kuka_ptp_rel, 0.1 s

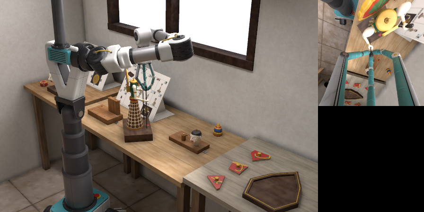R joints 131 71 -123 132 -80 87 -101, 327 -255 315, 3 -4 -100, 93 -36 4, 8, tips 0 -10 200, 10 6 200, -9 6 200. Torso joints 396. Base. Camera -1298 -1363 1104, 77 48 -42, 53 -85 0

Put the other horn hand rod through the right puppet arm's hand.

PTP_REL {A1 -0.39, A2 0.03, A3 0.26, A4 0.05, A5 -0.18, A6 -0.01, A7 0.09}
GRIP(0.0)
